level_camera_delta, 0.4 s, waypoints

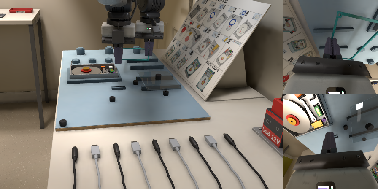R -61 260 864, 0 100 0, 100 0 3, 0. L 34 278 1021, 0 100 0, -100 0 3, 3. Base. Camera 347, 1 40 92, 100 -3 0

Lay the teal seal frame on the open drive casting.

R547479401500545500501 L423491430500570500497 B500500500
